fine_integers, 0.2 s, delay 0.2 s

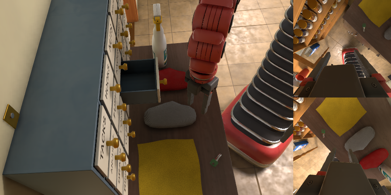R 689 -114 163, 9 5 -99, 0 -100 -5, 40. L 656 169 224, 0 0 -100, 0 -100 0, 80. Camera 1035 86 834, -33 -42 -84, -69 72 -9
68897,-11423,16264,-30879,18,-1357,4000,65571,16944,22396,-31416,1,13,8000

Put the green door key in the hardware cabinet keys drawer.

72516,-2385,8474,-30743,-67,-3730,4000,65514,16947,22423,-31424,3,1,8000
